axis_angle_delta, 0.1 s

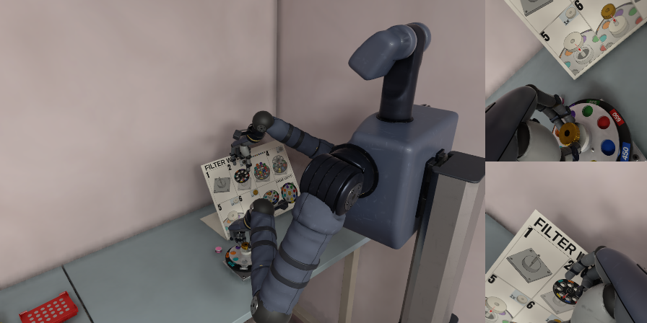R 630 -80 268, 0 0 -100, 100 -8 0, 40, tips 15 9 124, 15 84 125, 7 43 74, -10 40 66, -22 39 59. L 449 91 87, 0 1 -100, -98 18 0, 22, tips 16 -30 123, 24 -67 125, 6 -67 125, -9 -40 63, -21 -39 57. Camera -285 845 891, 63 -65 -42, -72 -69 -3

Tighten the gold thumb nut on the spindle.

right position: 0.1 0.0 -0.1; gripper: 4.0; thumb: 0.0 0.1 0.0; index: 0.0 0.0 0.0; middle: 0.0 0.0 0.0; ring: 0.0 0.0 0.0; little: 0.0 0.0 0.0
left position: 0.1 0.1 0.0; rotation: -0.01 0.00 -1.00 29.1; gripper: 0.7; thumb: 0.0 -1.3 -0.4; index: -0.1 0.8 -0.2; middle: 0.0 0.8 -0.3; ring: 0.0 0.0 -0.2; little: 0.1 -0.1 -0.3
